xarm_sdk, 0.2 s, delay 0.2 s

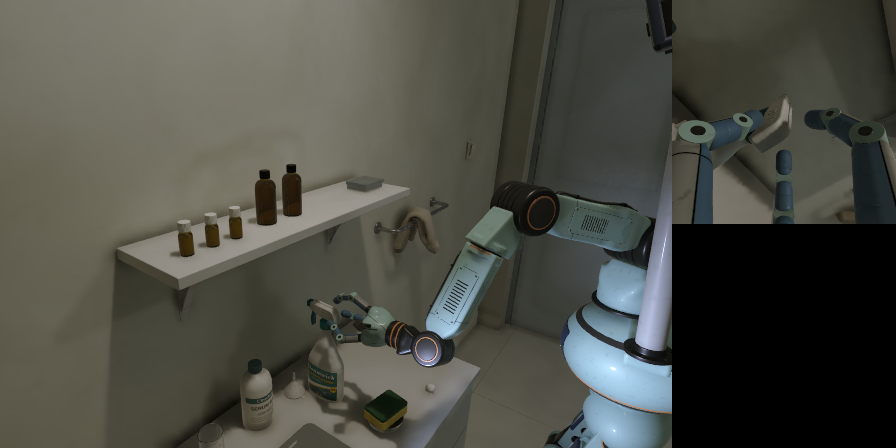R 540 469 263, 100 0 -4, 2 -86 50, 48, tips 0 -32 146, 27 16 146, -28 16 146. Camera -11 1194 809, 58 -75 -33, -79 -62 1
arm.set_servo_cartesian([539.9, 468.8, 262.8, 94.2, -59.7, 86.2])
arm.set_gripper_position(286)
arm.move_thumb(0.0, -32.2, 146.0)
arm.move_index(27.4, 15.8, 145.8)
arm.move_middle(-27.6, 15.9, 145.7)

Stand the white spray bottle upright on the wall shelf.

arm.set_servo_cartesian([579.2, 468.4, 261.6, 94.3, -59.7, 86.4])
arm.set_gripper_position(320)
arm.move_thumb(0.0, -34.7, 146.7)
arm.move_index(29.9, 17.5, 146.4)
arm.move_middle(-30.1, 17.0, 146.3)
